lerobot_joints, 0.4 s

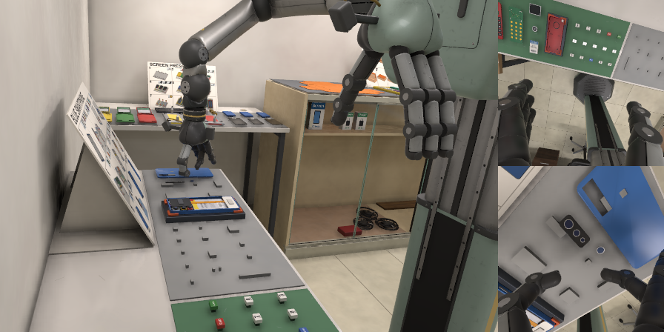R joints 81 76 -114 102 -60 -8 -112, 396 -471 907, -1 0 -100, -70 -71 1, 50, tips 0 -35 130, 23 102 130, 0 33 132, -23 99 132. L joints 138 40 -126 131 -65 24 -95, 408 197 1191, 0 0 -100, 0 -100 0, 126, tips 0 76 145, 23 -74 147, 0 -74 147, -23 -74 147. Torso joints 880. Base. Camera 769 556 1282, -45 -84 -30, -89 44 9
{"right_j1.pos": 81.5, "right_j2.pos": 76.3, "right_j3.pos": -113.7, "right_j4.pos": 101.9, "right_j5.pos": -59.5, "right_j6.pos": -8.3, "right_j7.pos": -111.8, "right_grip.pos": 40, "right_thumb_x.pos": 0.0, "right_thumb_y.pos": -34.8, "right_thumb_z.pos": 130.4, "right_index_x.pos": 23.0, "right_index_y.pos": 102.3, "right_index_z.pos": 129.5, "right_middle_x.pos": 0.0, "right_middle_y.pos": 32.8, "right_middle_z.pos": 131.6, "right_ring_x.pos": -23.0, "right_ring_y.pos": 98.9, "right_ring_z.pos": 132.4, "left_j1.pos": 137.6, "left_j2.pos": 40.3, "left_j3.pos": -126.3, "left_j4.pos": 131.3, "left_j5.pos": -65.3, "left_j6.pos": 24.4, "left_j7.pos": -95.1, "left_grip.pos": 100, "left_thumb_x.pos": 0.0, "left_thumb_y.pos": 75.7, "left_thumb_z.pos": 144.9, "left_index_x.pos": 23.0, "left_index_y.pos": -74.1, "left_index_z.pos": 146.5, "left_middle_x.pos": 0.0, "left_middle_y.pos": -74.1, "left_middle_z.pos": 146.5, "left_ring_x.pos": -23.0, "left_ring_y.pos": -74.1, "left_ring_z.pos": 146.5, "t1.pos": 879.8, "forward.pos": 0.0, "left.pos": 0.0, "turn_left.pos": 0.0}

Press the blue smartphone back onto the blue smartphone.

{"right_j1.pos": 82.2, "right_j2.pos": 77.2, "right_j3.pos": -114.6, "right_j4.pos": 85.7, "right_j5.pos": -57.8, "right_j6.pos": 0.6, "right_j7.pos": -155.1, "right_grip.pos": 39, "right_thumb_x.pos": 0.0, "right_thumb_y.pos": -34.8, "right_thumb_z.pos": 130.6, "right_index_x.pos": 23.0, "right_index_y.pos": 102.5, "right_index_z.pos": 129.5, "right_middle_x.pos": 0.0, "right_middle_y.pos": 32.7, "right_middle_z.pos": 131.5, "right_ring_x.pos": -23.0, "right_ring_y.pos": 104.1, "right_ring_z.pos": 128.5, "left_j1.pos": 137.5, "left_j2.pos": 40.3, "left_j3.pos": -126.3, "left_j4.pos": 131.2, "left_j5.pos": -65.3, "left_j6.pos": 24.4, "left_j7.pos": -95.1, "left_grip.pos": 100, "left_thumb_x.pos": 0.0, "left_thumb_y.pos": 75.7, "left_thumb_z.pos": 144.9, "left_index_x.pos": 23.0, "left_index_y.pos": -74.1, "left_index_z.pos": 146.5, "left_middle_x.pos": 0.0, "left_middle_y.pos": -74.1, "left_middle_z.pos": 146.5, "left_ring_x.pos": -23.0, "left_ring_y.pos": -74.1, "left_ring_z.pos": 146.5, "t1.pos": 879.8, "forward.pos": 0.0, "left.pos": 0.0, "turn_left.pos": 0.0}
